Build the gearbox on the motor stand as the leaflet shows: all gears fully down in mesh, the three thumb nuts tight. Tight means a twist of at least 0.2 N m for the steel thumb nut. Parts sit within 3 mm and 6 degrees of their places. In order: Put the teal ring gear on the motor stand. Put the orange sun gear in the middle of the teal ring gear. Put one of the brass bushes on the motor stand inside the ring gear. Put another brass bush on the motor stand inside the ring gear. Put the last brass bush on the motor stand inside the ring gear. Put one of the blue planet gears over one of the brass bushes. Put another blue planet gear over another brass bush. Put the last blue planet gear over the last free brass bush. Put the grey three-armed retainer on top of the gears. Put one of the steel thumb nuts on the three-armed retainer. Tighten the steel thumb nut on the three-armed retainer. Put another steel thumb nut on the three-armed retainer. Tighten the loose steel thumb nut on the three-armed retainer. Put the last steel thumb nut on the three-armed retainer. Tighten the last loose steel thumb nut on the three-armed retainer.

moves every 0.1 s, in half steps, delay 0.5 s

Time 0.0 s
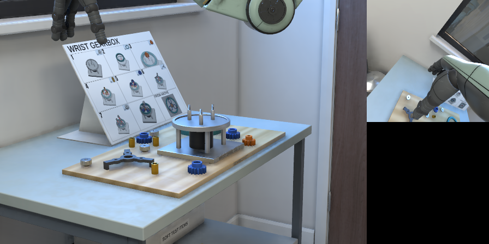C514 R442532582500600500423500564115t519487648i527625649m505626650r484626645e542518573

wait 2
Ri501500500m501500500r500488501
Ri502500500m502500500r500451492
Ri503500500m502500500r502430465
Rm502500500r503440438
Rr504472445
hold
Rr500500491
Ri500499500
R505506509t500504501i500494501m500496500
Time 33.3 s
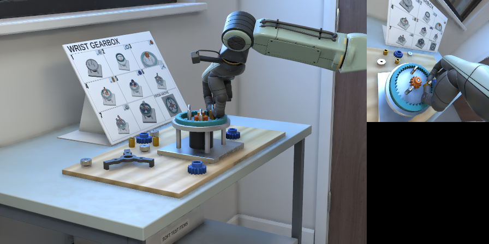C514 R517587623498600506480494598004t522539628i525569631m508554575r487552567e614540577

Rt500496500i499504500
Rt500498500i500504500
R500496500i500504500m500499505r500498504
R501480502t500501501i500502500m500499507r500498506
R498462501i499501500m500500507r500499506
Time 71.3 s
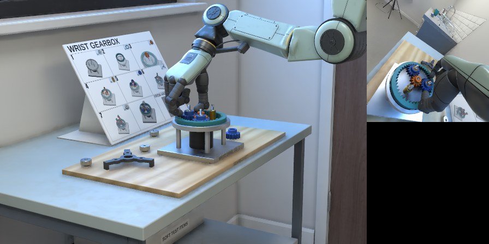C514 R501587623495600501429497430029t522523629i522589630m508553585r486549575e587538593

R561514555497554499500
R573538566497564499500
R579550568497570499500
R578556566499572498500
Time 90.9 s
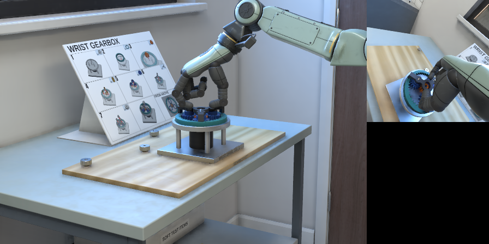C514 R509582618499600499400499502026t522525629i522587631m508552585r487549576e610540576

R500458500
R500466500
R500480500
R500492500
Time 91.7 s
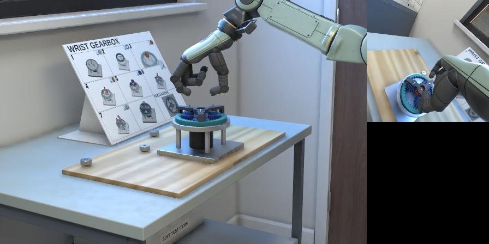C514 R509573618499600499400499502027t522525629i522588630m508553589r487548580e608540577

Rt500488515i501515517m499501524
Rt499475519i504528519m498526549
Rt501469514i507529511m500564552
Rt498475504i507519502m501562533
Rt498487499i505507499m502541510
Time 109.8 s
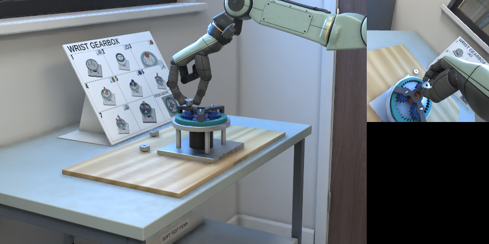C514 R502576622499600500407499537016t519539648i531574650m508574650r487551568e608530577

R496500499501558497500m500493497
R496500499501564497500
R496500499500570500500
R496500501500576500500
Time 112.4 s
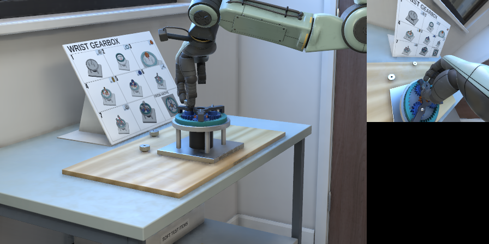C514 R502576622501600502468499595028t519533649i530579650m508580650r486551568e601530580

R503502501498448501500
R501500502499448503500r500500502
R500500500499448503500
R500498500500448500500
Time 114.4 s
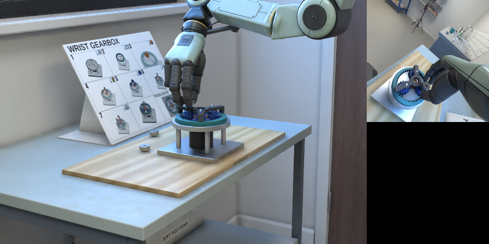C514 R502576623499600498462498407029t519532649i530580650m508580650r487548580e576524602

R502502499501502502500t500505500
R500500500501504502500t500505500i500496500m500495500
R500500500500512500500t500499500i500496500m501500500
R500500500500524500500t500499500i500496500
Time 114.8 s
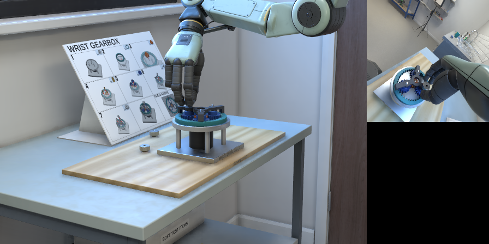C514 R502575623500600498464498407029t519532649i530580650m508580650r487548580e576523602

R502500499500554500500t500506499i500499500m500497499
R502500499500582500500t501515496i499496498m499492497r500501497
R502500499500588500500t502522493i499492497m499490496r500500496
R501500497501584502500t503521493i499490497m499490496
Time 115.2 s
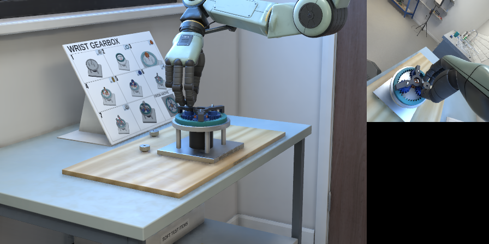C514 R502576623499600498461498408020t519536649i530576650m508576650r487548580e577524601

R499500498503580501500r500500497
R499498496503574501500r500500497
R499498498503568501500t503519494i498491497r500500497
R499500498501562502500t503518494i498492497r500501497
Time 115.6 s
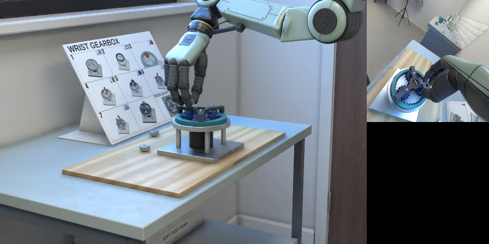C514 R502576623500600498424499435017t519538648i531575650m508575650r487549578e590529591

R499500498501560502500t503517495m500492497r500501497
R499498498503556501500i498493498r500501497
R499498498502554499500r500501497
R499500498500552500500
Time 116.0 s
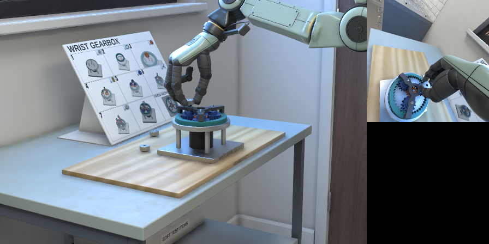C514 R502576623499600500401499488016t518539648i531574649m508574649r487548574e602530581

R497500499500552500500t503516495r500501498
R498500501502552499500r500502498
R498500501502554499500t503515495
R497500499502556499500m500493497
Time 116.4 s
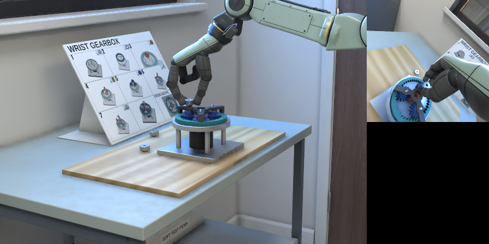C514 R502576622499600500405499532016t519539648i530575649m508574649r487549570e609530577

R497500499500558500500
R498500501500564500500
R498500501499570498500t502517495m500492497
R498500501499576498500
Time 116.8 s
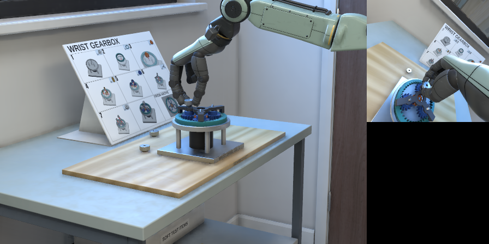C514 R502576622499600501426499567016t519539648i530575650m508574649r486551567e609530578

R498500501499582498500
R498500501499578498500
R498500501499564498500
R498498501499544496500
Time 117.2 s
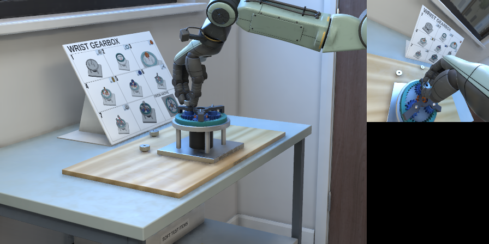C514 R502576622499600502464498593017t519538648i530574650m508574649r486552567e600530580

R498498501499520496500
hold
hold
R501500502t503513497i499495499m500494498
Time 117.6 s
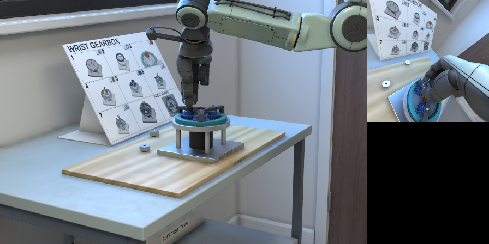C514 R502576622499600502521498598016t518538648i530574649m508574649r486552567e584528581

R501500502500496500500t501504499i500498499m500498499
R500500500500488500500t500500499i500501500m500501500
R500500500498474501500t500500499
R500500500498448501500t500499500i500501500m500501500
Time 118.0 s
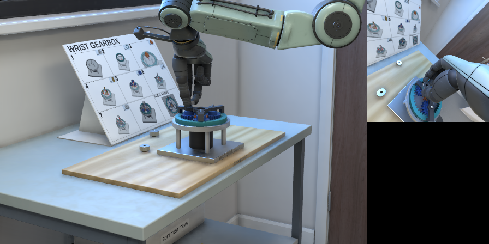C514 R502576622501600502535498594017t518538648i530574649m508574650r486552567e580527581

R502500499500424500500i500501500m500501500
R504500499500418500500t500498500i500503500m500503500
R504500499500422500500t500497500i500504500m500504500
R503500501501428502500i500502500m500504500r500499501
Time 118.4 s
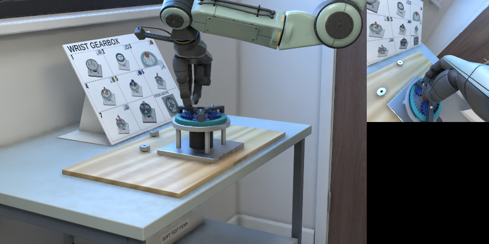C514 R502576622501600502528498596019t518537648i530575650m508575650r486552567e583528581

R501502502501434502500i500501500m500502500r500498506
R502502499499438503500t501499500r500496508
R502500499499442503500i500501500r500497508
R503500501501444502500r500499506
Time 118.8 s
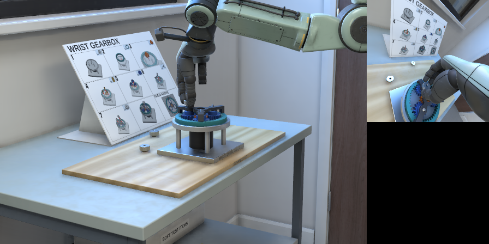C514 R502576622501600501474499597023t518535648i530578650m508578650r486552567e600530580

R503502501500448500500r500500504
R500500500498448501500r500500503
R498500501498448501500r500500502
R501500502500448500500
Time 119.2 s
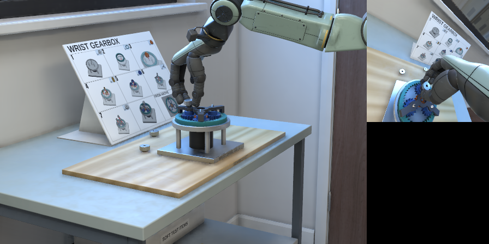C514 R502576622500600501431499572028t519533648i530579650m508580650r487549574e609530578

R501500502500446500500
R500500500498444501500
R501500502498440501500
R501500502500436500500
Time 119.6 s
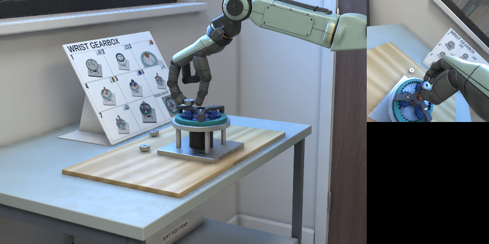C514 R502576622499600501408499539029t519532648i530580650m508580650r487548579e609530577

R499500503499430498500
R501500502499424498500
R501500502499416498500
R499502503499410496500
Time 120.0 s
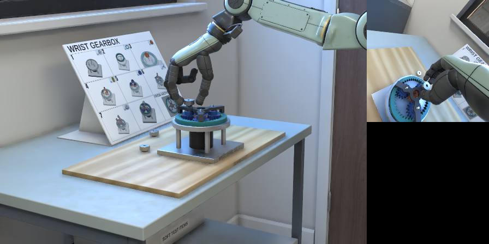C514 R502576622498600500400498498029t519532648i530580650m508580650r487548580e603530581

R498500501499416496500
R498498501497430497500
R500498500499454496500
R502500499499480498500
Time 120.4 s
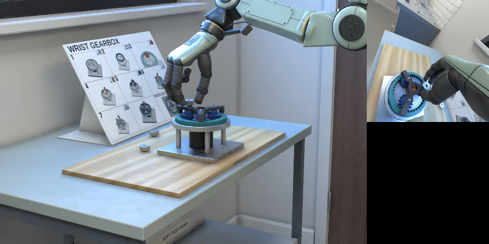C514 R502576623498600500416498445029t519532648i530580650m508580650r487548580e590529591

hold
hold
hold
R498500501t500502500i500498500m500496500
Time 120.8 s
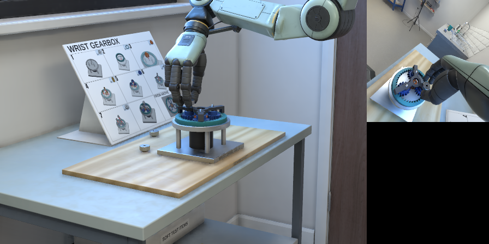C514 R502576623499600498460498409029t519532648i530580650m508580650r487548580e577524601

Rt500504500i500496500m500495500
Rm500495500
R500498500501504497500t500503500i500496500m500495500
R500498500499512498500t500503500i500496500m500499500
